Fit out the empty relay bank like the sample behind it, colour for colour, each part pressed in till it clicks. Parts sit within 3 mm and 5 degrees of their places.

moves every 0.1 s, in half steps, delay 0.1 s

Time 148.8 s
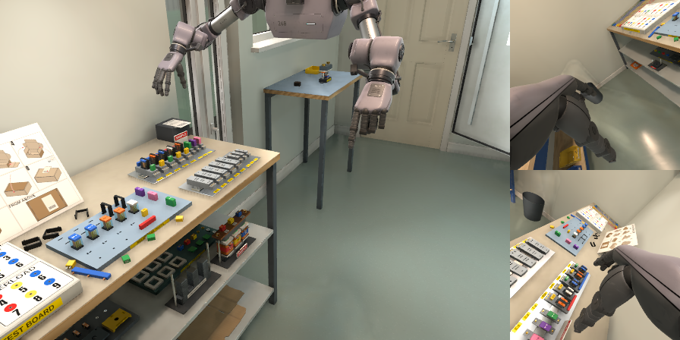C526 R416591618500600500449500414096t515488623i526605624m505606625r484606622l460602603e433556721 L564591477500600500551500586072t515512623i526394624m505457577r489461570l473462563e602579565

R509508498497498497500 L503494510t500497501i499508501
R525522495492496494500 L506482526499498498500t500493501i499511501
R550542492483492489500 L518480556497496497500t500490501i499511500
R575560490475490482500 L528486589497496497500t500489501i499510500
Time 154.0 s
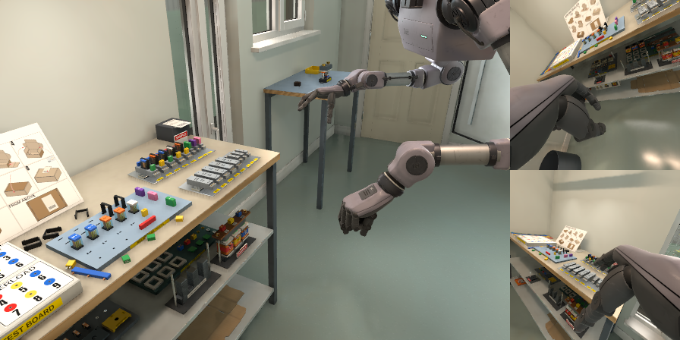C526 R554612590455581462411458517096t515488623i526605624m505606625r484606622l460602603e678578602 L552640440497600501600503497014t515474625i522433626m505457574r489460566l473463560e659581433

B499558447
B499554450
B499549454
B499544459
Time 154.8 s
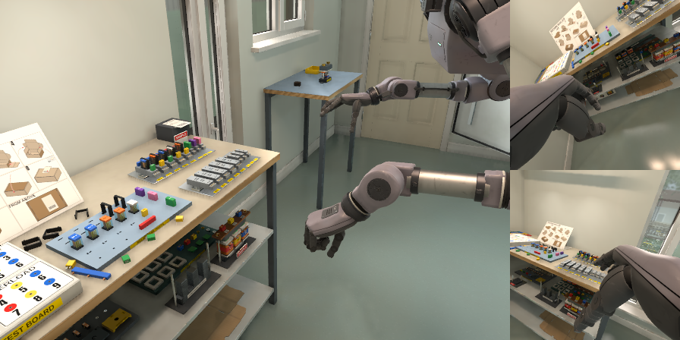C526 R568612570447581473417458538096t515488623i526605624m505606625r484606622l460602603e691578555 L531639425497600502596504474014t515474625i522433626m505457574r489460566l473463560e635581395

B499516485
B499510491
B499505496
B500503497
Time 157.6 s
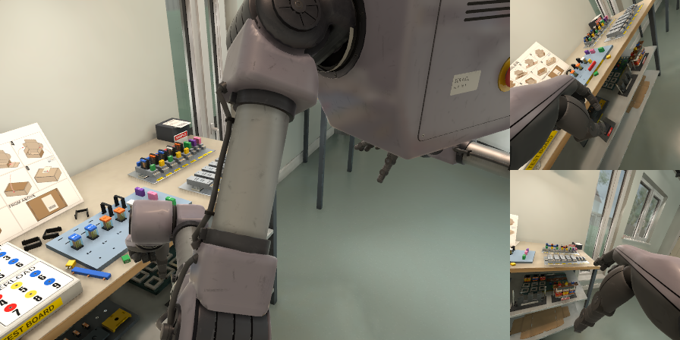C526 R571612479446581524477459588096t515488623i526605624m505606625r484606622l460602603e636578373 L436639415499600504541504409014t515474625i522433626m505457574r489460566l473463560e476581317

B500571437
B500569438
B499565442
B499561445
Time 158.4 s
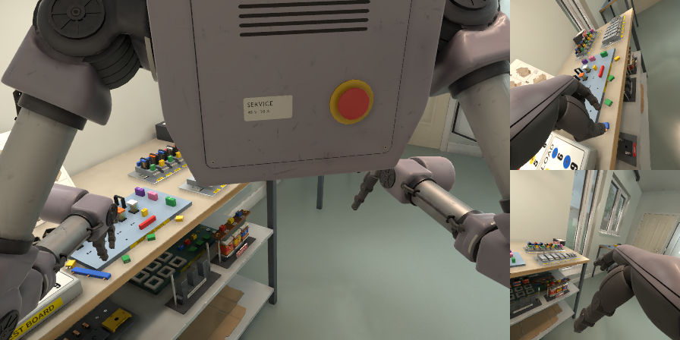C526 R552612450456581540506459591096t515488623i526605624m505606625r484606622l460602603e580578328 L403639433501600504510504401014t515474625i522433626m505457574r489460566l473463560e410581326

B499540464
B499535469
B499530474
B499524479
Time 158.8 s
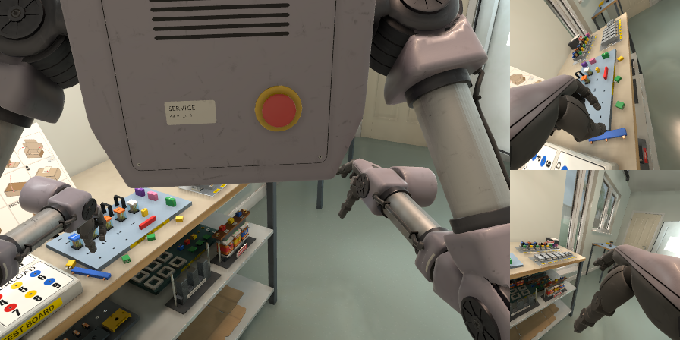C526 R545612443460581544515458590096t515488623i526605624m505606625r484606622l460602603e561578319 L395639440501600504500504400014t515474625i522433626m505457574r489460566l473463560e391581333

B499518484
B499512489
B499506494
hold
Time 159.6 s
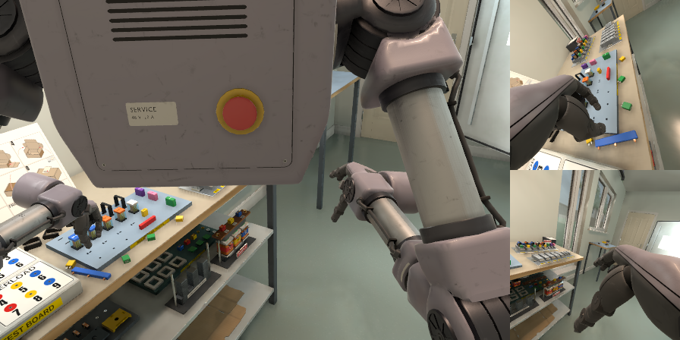C526 R542612440462581545518459589096t515488623i526605624m505606625r484606622l460602603e554578316 L393639443501600504497504400014t515474625i522433626m505457574r489460566l473463560e385581336

L502502499
L507512489
L512528477500498500500
L516558469
L517582470500498500500
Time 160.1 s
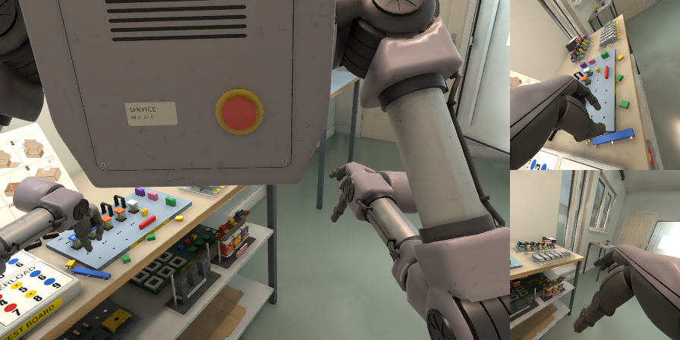C526 R542612440462581545518459589096t515488623i526605624m505606625r484606622l460602603e554578316 L394643440501600504497504400014t515474625i522433626m505457574r489460566l473463560e391583333

L512580480500498500500
L506564492
L499542498
L500526500
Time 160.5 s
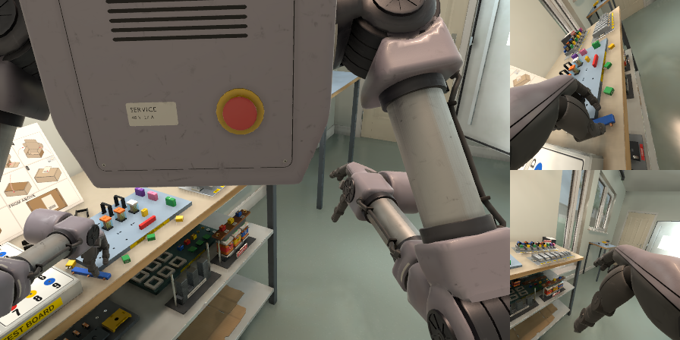C526 R542612440462581545518458589096t515488623i526605624m505606625r484606622l460602603e553578316 L396659436501600504498504400014t515474625i522433626m505457574r489460566l473463560e400587333

L500514500
L500506500
hold
Lt500500499
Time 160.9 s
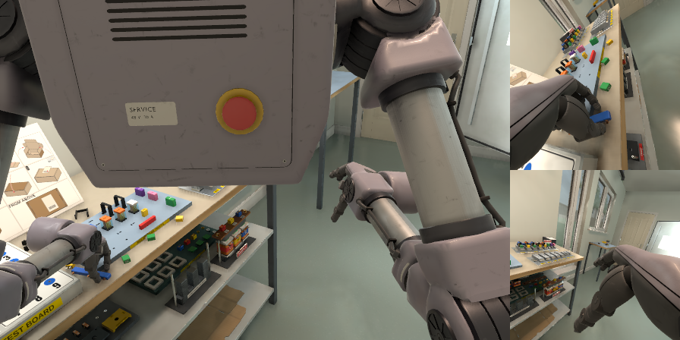C526 R542612440462581545518459589096t515488623i526605624m505606625r484606622l460602603e554578316 L396661436501600504498504400014t515474624i522433626m505457574r489460566l473463560e401587334

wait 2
L500502500t500498500i500502500
Lt500496500i499506500
hold
Lt500495500i499506500
Li499506500
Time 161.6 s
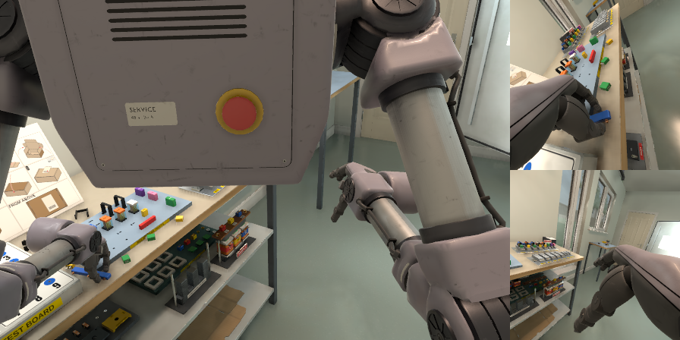C526 R542612440462581545518459589096t515488623i526605624m505606625r484606622l460602603e554578316 L396661436501600503498504400010t515472624i522439626m505457574r489460566l473463560e401587334

Lt500495500i499506500
Lt500495500i499507500
Lt501498499i500503499
Lt501493498i500507497m500500499r500500499l500500499
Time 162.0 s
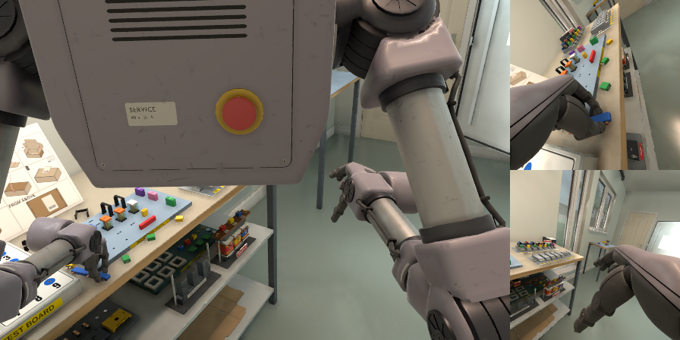C526 R542612440462581545518459589096t515488623i526605624m505606625r484606622l460602603e554578316 L396661436501600504498504400006t515471625i521443627m505457574r489460566l473463560e401587334

Lt501488496i499511494m500500497r500500497l500500497
Lt501485496i499513495
Li499512495m500500497r500500497l500500497
Lm500500497r500500497l500500498
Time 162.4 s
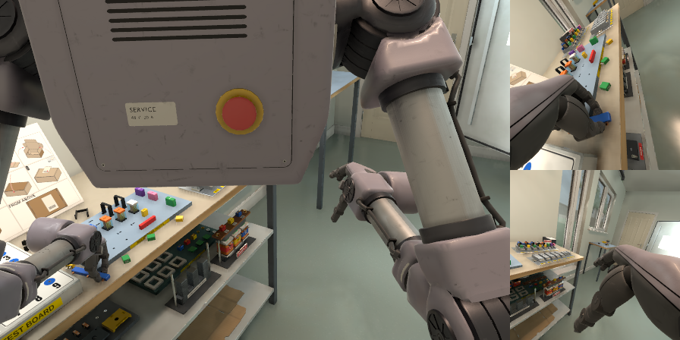C526 R542612440462581545518459589096t515488623i526605624m505606625r484606622l460602603e554578316 L396661436501600504498504400004t514470624i521445626m505456571r489460564l473463557e401587334

Lt503487497m500500497r500500497l500500498
Lm500500497r500500497l500500498
hold
L500498500m500500497r500499497l500499498
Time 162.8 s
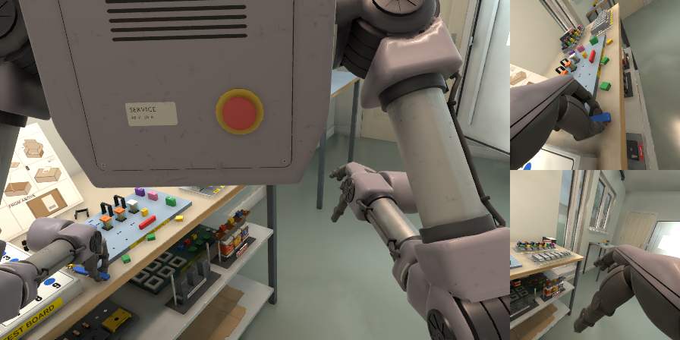C526 R542612440462581545518459589096t515488623i526605624m505606625r484606622l460602603e554578316 L396661436501600504498504400004t514470624i521445625m505456568r489460560l473463554e401587334

L500486500
L497470503500496500500t503486496m500500497r500499498l500499498
L487452513500484500500
L477442525500468500500m500499498r500499499l500499499
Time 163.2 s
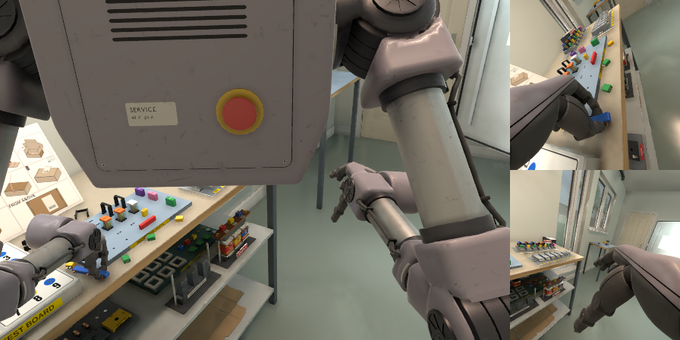C526 R542612440462581545518459589096t515488623i526605624m505606625r484606622l460602603e554578316 L396657436501600503501503400004t514470624i521445626m505456564r488459557l473461552e399586333

L465446540500452500500
L458462546500442500500
L453474550500436500500
L453480550498436501500
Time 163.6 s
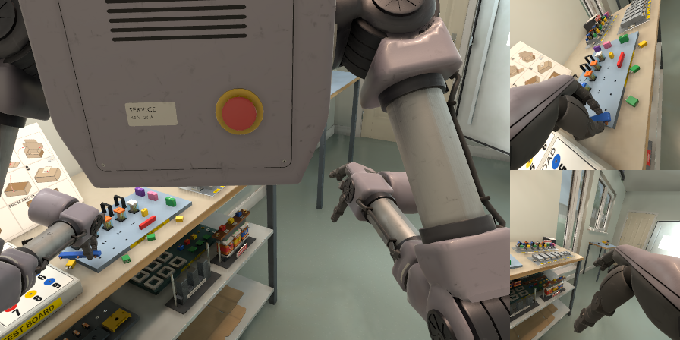C526 R542612440462581545518458589096t515488623i526605624m505606625r484606622l460602603e554578316 L388647444501600504535503406004t514469624i521445626m505455563r488458557l472461551e400590340

L453484553500434503500
L453490553500434503500
L453496550500436500500
L451498551500434500500
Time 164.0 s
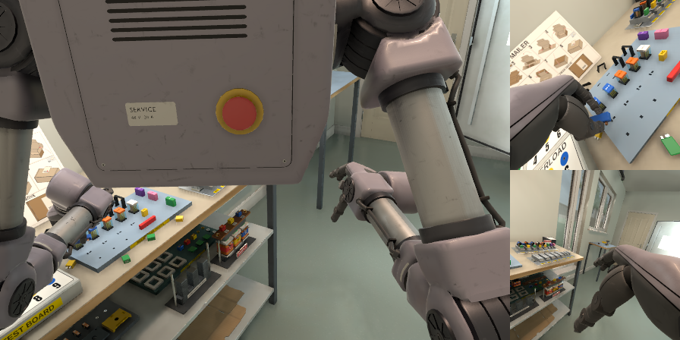C526 R542612440462581545518458589096t515488623i526605624m505606625r484606622l460602603e553578316 L378644455499600504574504433004t514469624i521445626m505455563r488458557l472461551e404596357

L453500553498436501500
L454504551498436501500
L454506551498436501500
L453510550498436501500
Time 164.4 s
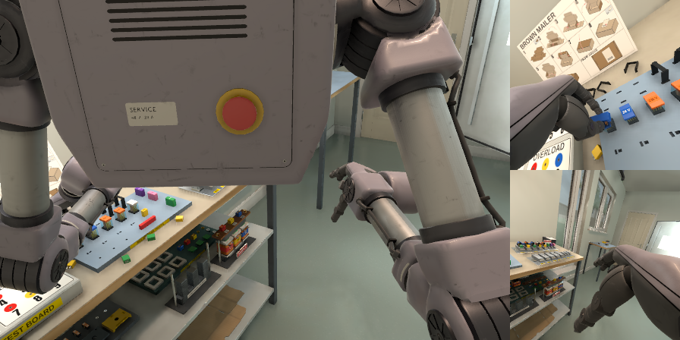C526 R542612440462581545518458589096t515488623i526605624m505606625r484606622l460602603e553578316 L368645465498600503596503473004t514469624i521445626m505455563r488458557l472461551e406598379

L453514553498436501500
L454522551498436501500
L458534546500442500500
L466544537500452500500
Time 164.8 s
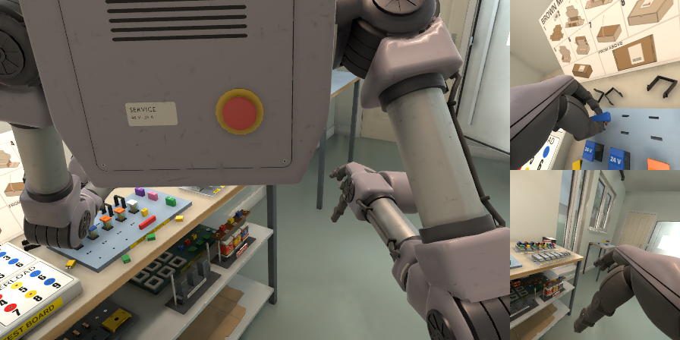C526 R542612440462581545518458589096t515488623i526605624m505606625r484606622l460602603e553578316 L358648476496600501598503519004t514469624i521445626m505455563r488458557l472461551e406592404

L480542520500472500500
L494536505
L500524497
L502512499
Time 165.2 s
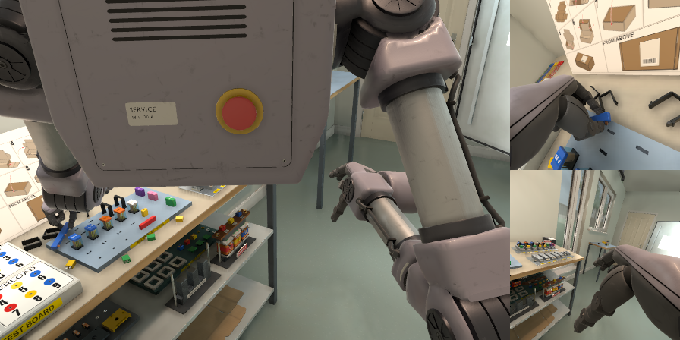C526 R542612440462581545518458589096t515488623i526605624m505606625r484606622l460602603e554578316 L354656480497600500593503536004t514469624i521445626m505455563r488458557l472461551e407588414

hold
L500502500
hold
hold
Lt503490497i499510496r500499499l500499499
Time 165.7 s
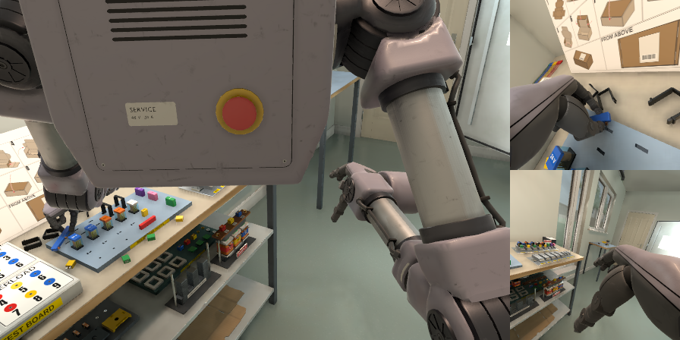C526 R542612440462581545518459589096t515488623i526605624m505606625r484606622l460602603e554578316 L355657480497600500593503535004t514469624i521445626m505455563r488458557l472461551e407588414

Lt501497499i500503499r500499500l500499500
Lt500501500i500499500r500501500l500501500
L500498500r500501501l500501501
Lt500501500
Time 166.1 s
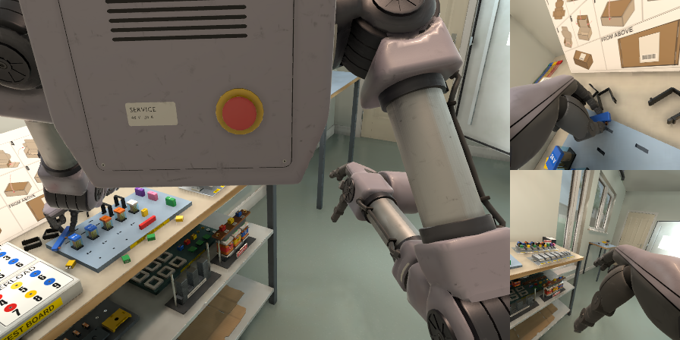C526 R542612440462581545518459589096t515488623i526605624m505606625r484606622l460602603e554578316 L355657480497600500594503535007t514471624i521443626m505455563r488458556l472461551e407588414

Lt500501500i500499500
Lt500503500i500497500
Lt501506500i501491500m500501503r500501502l500501502
Li501491500m500501507r500501505l500501504
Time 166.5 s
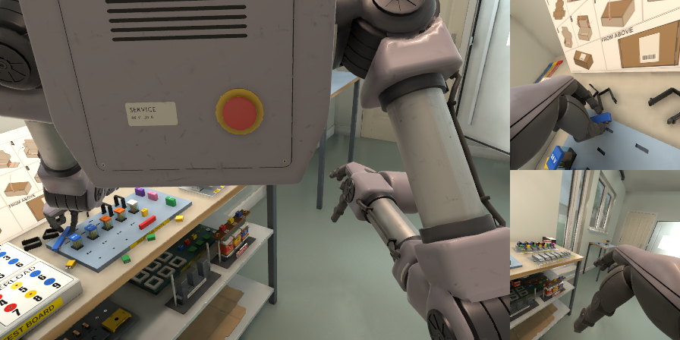C526 R542612440462581545518459589096t515488623i526605624m505606625r484606622l460602603e554578316 L355657480497600500593503535010t514473624i522441626m505455563r488458557l472461552e407588414

Lt501502500m500502507r500502506l500501505
Lt500499500m500500506r500501506l500501505
Lt500497500m500500504
Lm500499503r500500503l500500502
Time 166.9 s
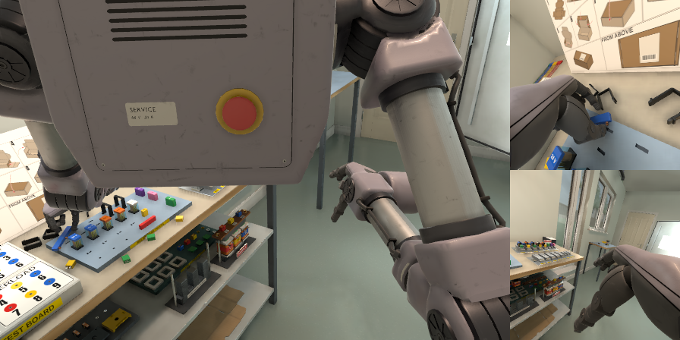C526 R542612440462581545518459589096t515488623i526605624m505606625r484606622l460602603e554578316 L355657480497600500594503535016t515476624i522433626m505457572r489460565l473463558e407588414

hold
L500498500m500500501
L499486498502506499500
L499474496503514497500
L497474490508532494500
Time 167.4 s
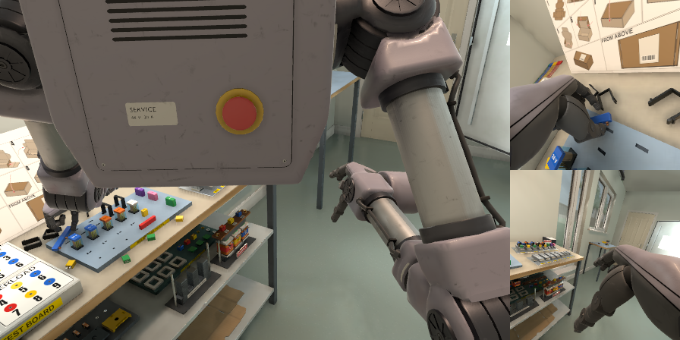C526 R542612441462581545518458589096t515488623i526605624m505606625r484606622l460602603e554578316 L354655480497600501594502533014t515474624i522433626m505457574r489460566l473462559e406589410

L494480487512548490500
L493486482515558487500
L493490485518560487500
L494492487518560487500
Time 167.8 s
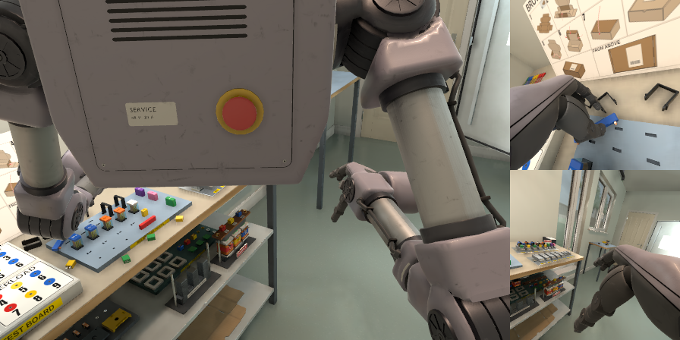C526 R542612440462581545518459589096t515488623i526605624m505606625r484606622l460602603e554578316 L354651477506599509600494499014t515474624i522433626m505457574r489460566l473462559e397594391

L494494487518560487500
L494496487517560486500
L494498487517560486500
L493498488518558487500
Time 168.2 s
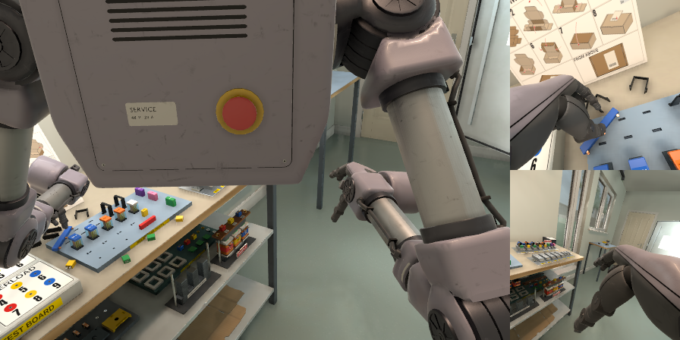C526 R542612440462581545518459589096t515488623i526605624m505606625r484606622l460602603e554578316 L353650475520597515589488456014t515474624i522433626m505457574r489460566l473462559e384590375

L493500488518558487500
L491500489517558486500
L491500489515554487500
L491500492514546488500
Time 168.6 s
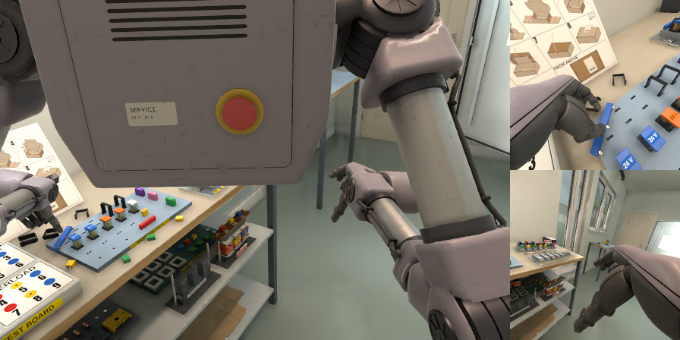C526 R542612440462581545518459589096t515488623i526605624m505606625r484606622l460602603e554578316 L353650472534593515566488426014t515474624i522433626m505457574r489460566l473462559e374583369

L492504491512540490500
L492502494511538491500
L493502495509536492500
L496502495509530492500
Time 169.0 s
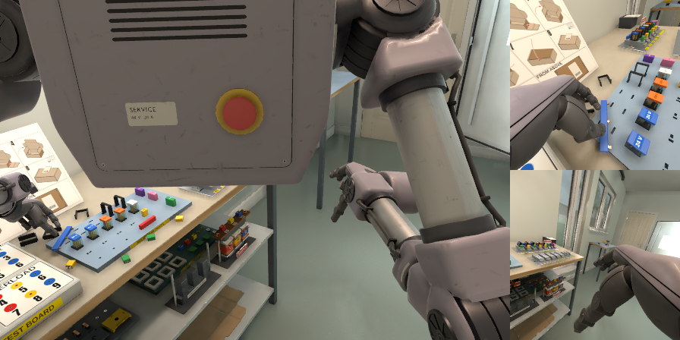C526 R542612440462581545518459589096t515488623i526605624m505606625r484606622l460602603e554578316 L352651470545589510536492407014t515474624i522433626m505457574r489460566l473462559e364575372

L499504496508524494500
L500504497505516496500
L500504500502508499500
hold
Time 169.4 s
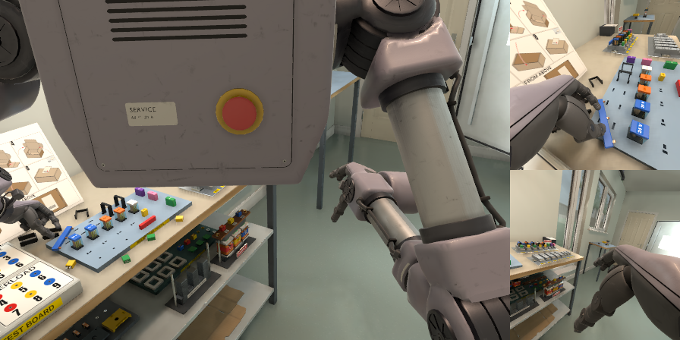C526 R542612440462581545518458589096t515488623i526605624m505606625r484606622l460602603e554578316 L352651470550587507521496402014t515474624i522433626m505457574r489460566l473462559e363574376

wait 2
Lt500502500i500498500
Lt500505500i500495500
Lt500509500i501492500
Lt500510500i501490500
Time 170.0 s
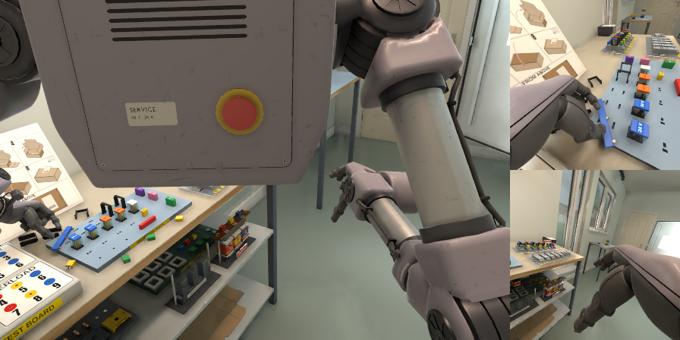C526 R542612440462581545518459589096t515488623i526605624m505606625r484606622l460602603e554578316 L352651470550587507521496402019t515477624i523429626m505457574r489460566l473462559e363574376

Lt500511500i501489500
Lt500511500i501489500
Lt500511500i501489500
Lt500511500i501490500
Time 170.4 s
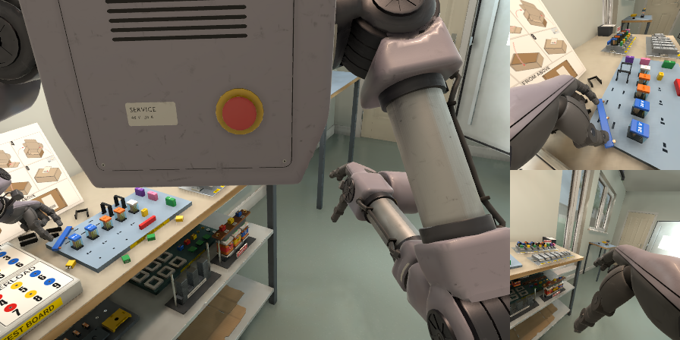C526 R542612440462581545518459589096t515488623i526605624m505606625r484606622l460602603e554578316 L352651470550587507521496402040t515491624i524416626m505457574r489460566l473462559e363574376

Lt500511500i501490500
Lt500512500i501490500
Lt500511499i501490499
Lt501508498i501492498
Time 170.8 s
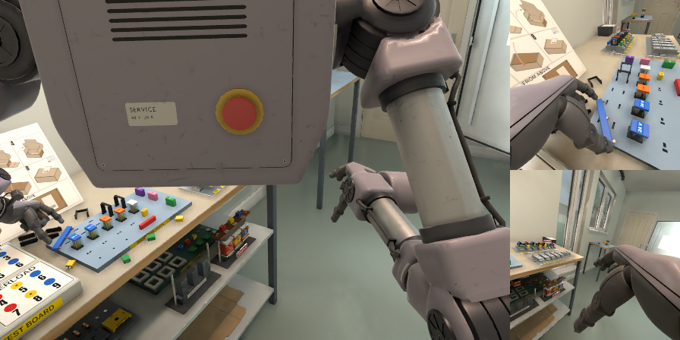C526 R542612440462581545518459589096t515488623i526605624m505606625r484606622l460602603e554578316 L352651470550587507521496402062t515506625i525401626m505457574r489460566l473462559e363574376

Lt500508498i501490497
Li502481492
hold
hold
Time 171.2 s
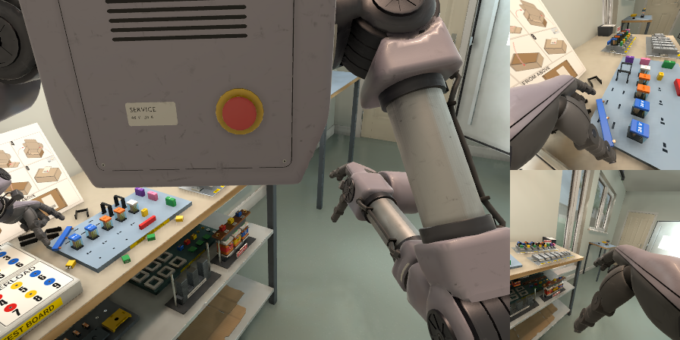C526 R542612440462581545518459589096t515488623i526605624m505606625r484606622l460602603e554578316 L352651470550587507521496402079t515515622i527384620m505457574r489460566l473462559e363574376

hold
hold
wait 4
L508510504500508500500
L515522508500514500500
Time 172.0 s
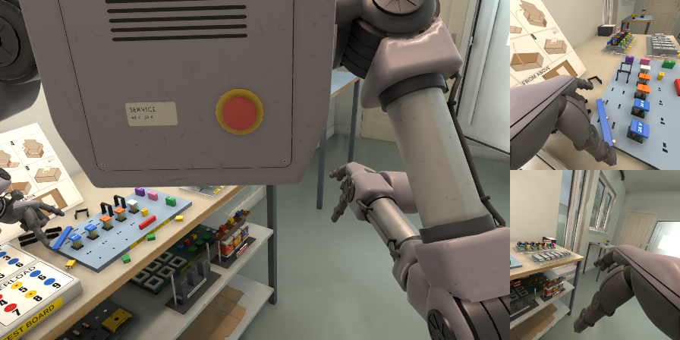C526 R542612440462581545518459589096t515488623i526605624m505606625r484606622l460602603e554578316 L352652469550587506520496402082t515515622i528379617m505457574r489460566l473462559e364574377

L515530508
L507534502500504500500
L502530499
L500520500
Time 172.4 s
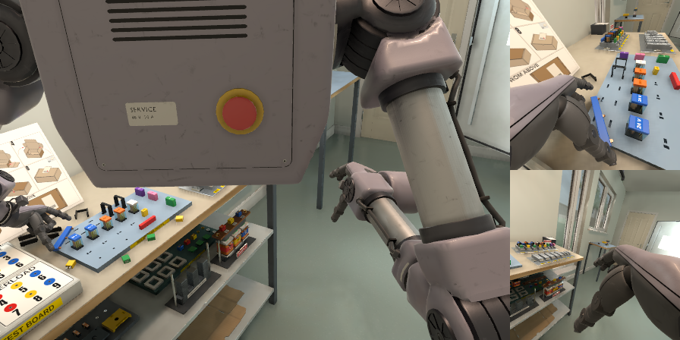C526 R542612440462581545518459589096t515488623i526605624m505606625r484606622l460602603e554578316 L354658470550586503514496401082t515515622i528379617m505457574r489460566l473462559e368578383

L498510501
hold
hold
hold
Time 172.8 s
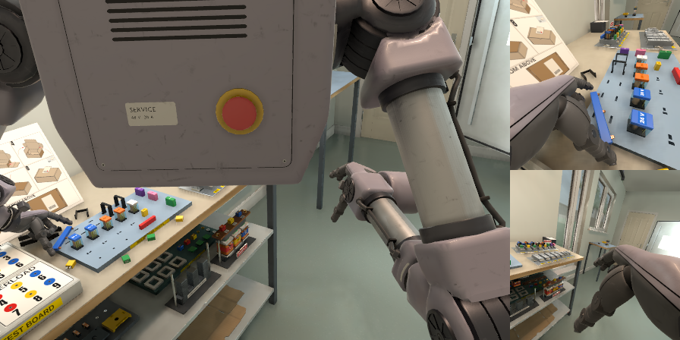C526 R542612440462581545518459589096t515488623i526605624m505606625r484606622l460602603e554578316 L354660470550587503514496401082t515515622i528379617m505457574r489460566l473462559e369578384

Lt500495502i498518509
Lt500497501i498516508
hold
Li499506503
Lt501497501i499506502
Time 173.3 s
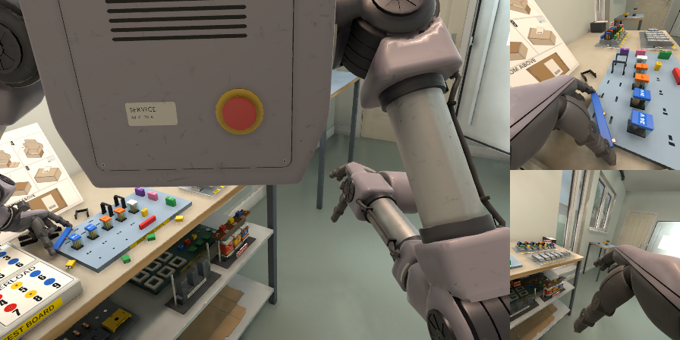C526 R542612440462581545518458589096t515488623i526605624m505606625r484606622l460602603e554578316 L354660471550587504514496401076t514515622i526391623m505457574r489460566l473462559e369578384

Lt501496502i499507503
Lt501494502i499507502
Lt501491503
Lt500488504i499509503m500500499r500500499l500500499
Lt500484505i499513504m500500497r500500497l500500497
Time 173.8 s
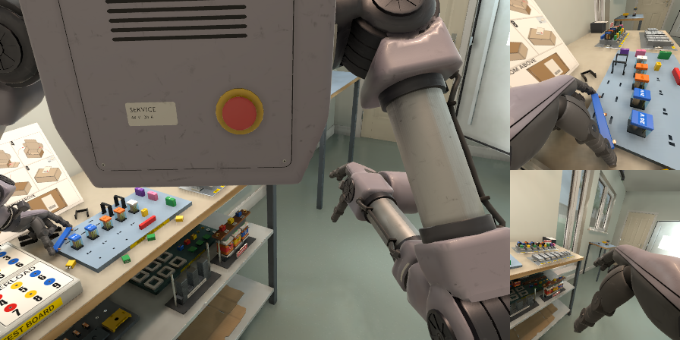C526 R542612440462581545518459589096t515488623i526605624m505606625r484606622l460602603e554578316 L354660471550587504514496401076t515516621i526393624m505457574r489460566l473462559e369578384

Lt500484505i499515505
Li499515504m500500497r500500497l500500498
Lm500500497r500500497l500500498
Lt501483505i499514504m500500497r500500497l500500498
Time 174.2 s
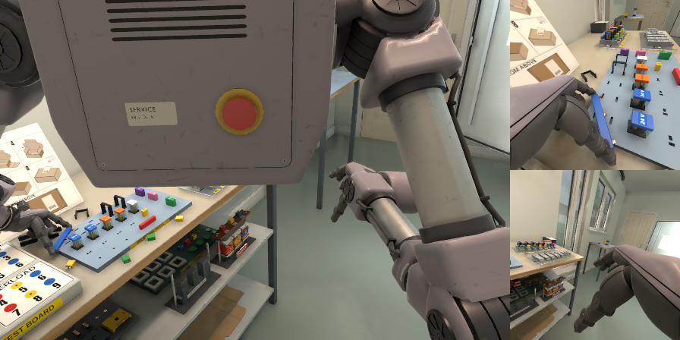C526 R542612441462581545518458589096t515488623i526605624m505606625r484606622l460602603e554578316 L354659471550587504514496401075t514515622i526394624m505457570r489460563l473462556e369578384

hold
Lm500500497r500499497l500499498
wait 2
L500502497m500500497r500499498l500499498
L500500497
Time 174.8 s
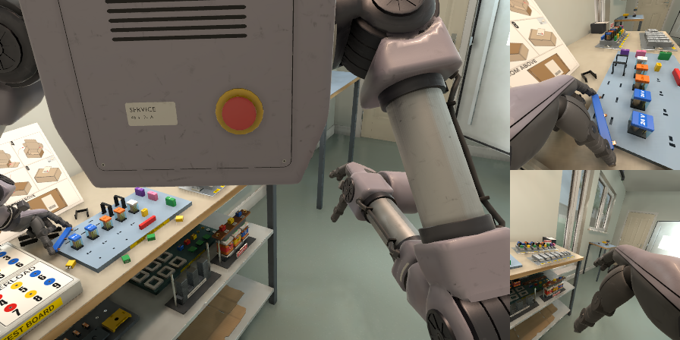C526 R542612441462581545518458589096t515488623i526605624m505606625r484606622l460602603e554578316 L354659471550587504514496401075t514515622i526394624m505457566r488459558l473461553e368578384

L502496499
L502482499t502483505m500499499r500499499l500499499
L502468499497500503500
L510458497492502512500
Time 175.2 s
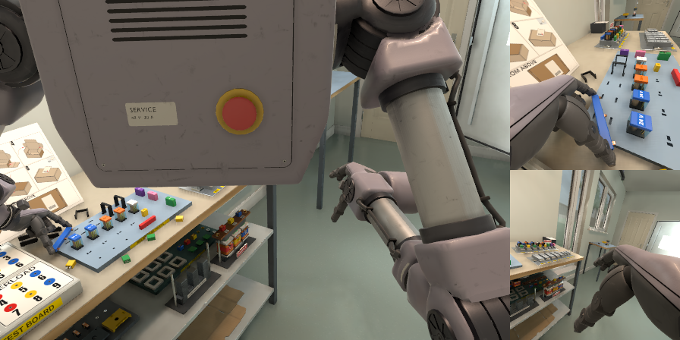C526 R542612440462581545518459589096t515488623i526605624m505606625r484606622l460602603e554578316 L354657470550587503514496401075t514515622i526395624m505456563r488458556l472460551e367577381

L523456496486502524500
L533462499484500531500
L536470499486500536500
L539476496485502541500
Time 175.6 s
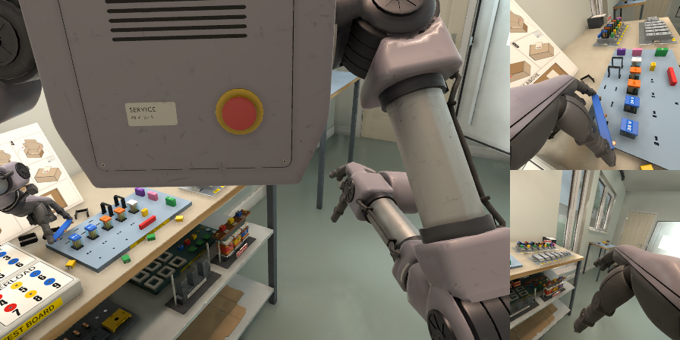C526 R542612440462581545518459589096t515488623i526605624m505606625r484606622l460602603e554578316 L358649470534594495515489402075t514515622i526395624m505456563r488457556l472460551e367578372

L542482494486502546500
L546486493490504550500
L548488491495506554500
L551492489499510555500
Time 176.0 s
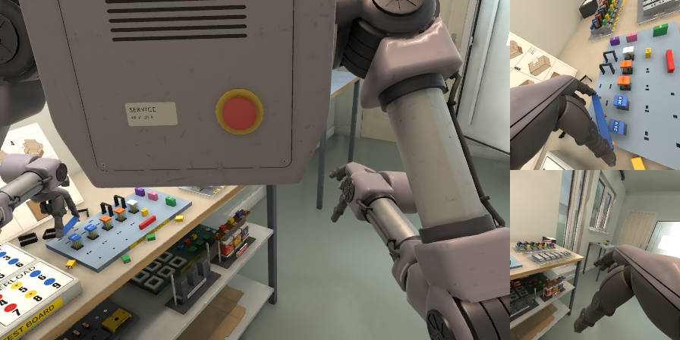C526 R542612440462581545518458589096t515488623i526605624m505606625r484606622l460602603e553578316 L366645468501599486517487402075t514515622i526395624m505456563r488457556l472460551e382589370

L555496488503514557500
L558500485509518558500
L560502484512524558500
L558506482515530555500
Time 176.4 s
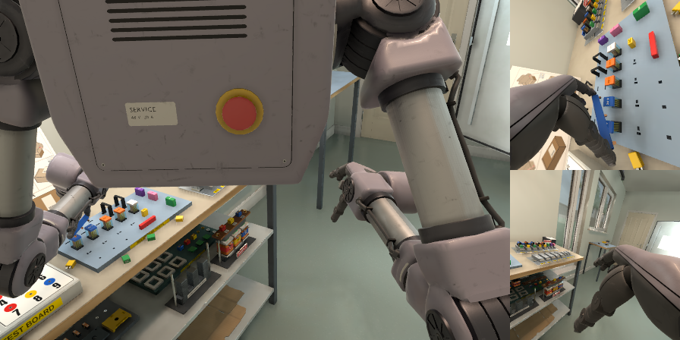C526 R542612441462581545518458589096t515488623i526605624m505606625r484606622l460602603e553578316 L376643466461592493511498401075t514515622i526395624m505456563r488457556l472460551e408598363

L556510482518534553500
L554514481517538548500t503483505
L554518481516540544500
L550522484512540537500
